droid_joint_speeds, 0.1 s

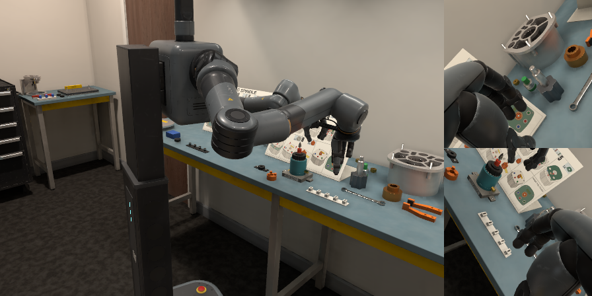R joints -35 65 28 130 91 -64 -31, 392 -386 1038, 0 0 -100, 72 70 0, 71, tips 17 3 124, 27 90 125, 6 90 124, -13 40 66. L joints 46 12 -65 101 5 -88 70, 521 -135 1036, 13 -2 -99, -98 18 -13, 31, tips 17 -23 123, 26 -71 125, 6 -71 125, -13 -40 66. Torso joints 766. Base. Camera -371 -1119 1443, 42 84 -34, 90 -44 1

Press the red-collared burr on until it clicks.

done
